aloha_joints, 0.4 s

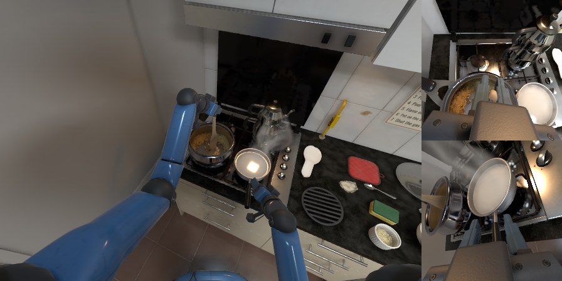R joints -1 -25 125 6 -45 37, 463 -197 201, 82 8 -57, -32 -76 -56, 42. L joints -14 40 79 19 -76 -23, 743 -27 366, 56 -47 -68, -64 -77 0, 14. Torso joints 839. Base. Head 0 50. Camera 107 0 911, 64 0 -77, 0 -100 0
[-0.251, 0.691, 1.385, 0.329, -1.322, -0.396, 0.15, -0.009, -0.432, 2.182, 0.097, -0.792, 0.641, 0.45, 0.839, 0.000, 0.000, 0.000, 0.001, 0.872]

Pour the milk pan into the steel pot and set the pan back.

[-0.199, 0.737, 1.301, 0.368, -1.300, -0.454, 0.00, -0.010, -0.432, 2.182, 0.097, -0.792, 0.641, 0.45, 0.839, 0.000, 0.000, 0.000, 0.004, 0.871]
